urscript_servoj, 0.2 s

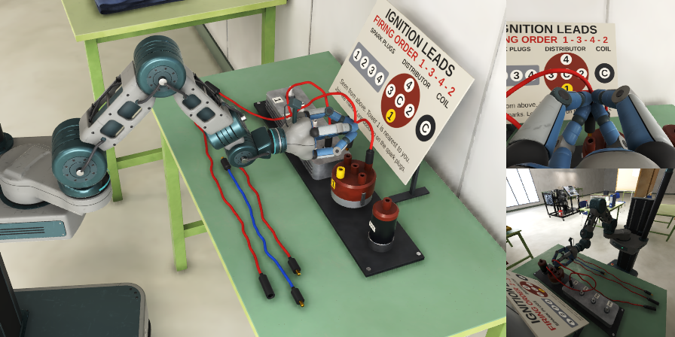R joints 32 -40 37 117 -7 -63 129, 798 20 212, 98 19 0, 13 -69 -71, 4, tips 0 -10 157, 14 0 158, 0 13 158, -12 0 158. Torso joints 533. Base. Camera 477 -1246 1204, 6 75 -65, 100 -8 0
servoj([0.5562, -0.6957, 0.6394, 2.0375, -0.1202, -1.0992, 2.2482])
rq_move(249)
set_thumb([0.000, -0.010, 0.157])
set_index([0.014, 0.000, 0.158])
set_middle([0.000, 0.013, 0.158])
set_ring([-0.012, 0.000, 0.158])
set_torso([0.533])
set_base([0.000, 0.000, 0.0000])

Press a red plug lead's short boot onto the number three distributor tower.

servoj([0.5635, -0.7008, 0.6645, 2.0169, -0.1322, -1.1072, 2.2373])
rq_move(255)
set_thumb([0.000, 0.014, 0.141])
set_index([-0.023, 0.000, 0.131])
set_middle([0.000, -0.024, 0.131])
set_ring([0.024, 0.000, 0.131])
set_base([0.000, 0.000, 0.0004])
